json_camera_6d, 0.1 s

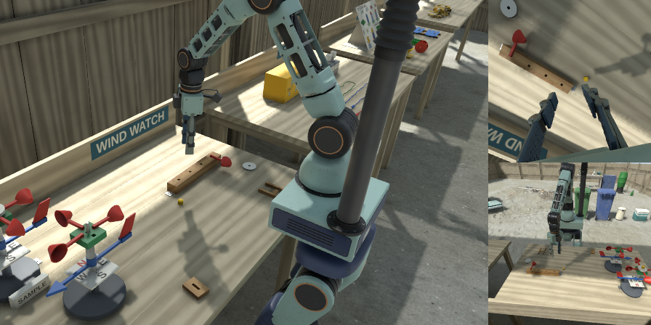R -178 -62 1469, -11 84 53, 27 54 -80, 54. Base. Camera 919, 9 -85 -52
{"arm": {"position": [-0.178, -0.062, 1.469], "rotation": [0.956, -0.051, 0.288, 0.269, 0.539, -0.798], "gripper": 0.054}, "base": [0.000, 0.000, 0.000]}

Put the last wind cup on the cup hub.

{"arm": {"position": [-0.154, -0.072, 1.525], "rotation": [0.992, 0.110, 0.053, -0.015, 0.537, -0.843], "gripper": 0.054}, "base": [0.000, 0.000, 0.000]}
